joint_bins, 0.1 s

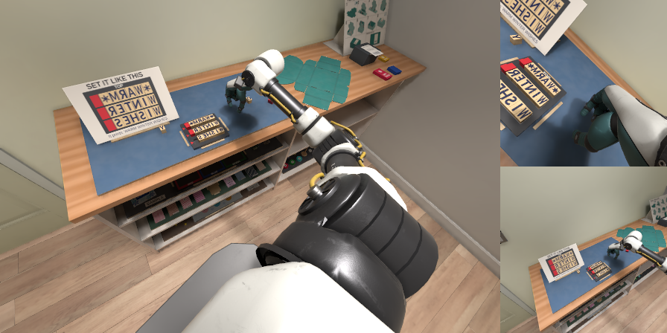R joints 20 54 95 57 -70 5, 520 -487 67, 0 8 -100, 100 1 0, 16, tips 15 25 124, 15 69 125, 7 43 71, -10 41 63, -22 39 56. Torso joints 267. Base. Head -47 52. Camera 90 -60 567, 34 -45 -83, -73 -68 7

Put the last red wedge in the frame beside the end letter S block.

130 134 115 135 131 104 43 128 128 128 128 128 128 128 128 128 128 128 129 128 128 129 128 128 128 128 128 128
